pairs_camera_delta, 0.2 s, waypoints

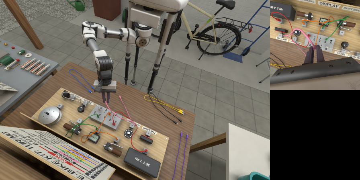R -162 59 698, -8 81 57, -99 -3 -10, 11. Base. Camera 1658, 9 -56 -83

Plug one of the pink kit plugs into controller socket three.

position x=-27 y=+43 z=+15 rotation rx=-11.5 ry=+3.2 rz=+6.1 grip=-11 | base forward=+0 left=+0 turn_left=+0.0
